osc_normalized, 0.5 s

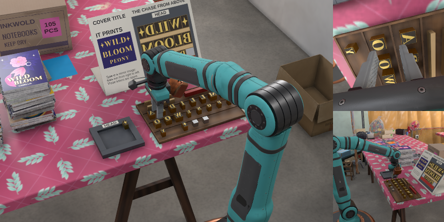R 516 99 64, 0 1 -100, 100 1 0, 35. Camera -857 647 1378, 69 -29 -66, -40 -92 -1

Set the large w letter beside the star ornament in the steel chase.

[-0.062, -0.310, -0.043, 0.000, 0.000, 0.000, 0.37]
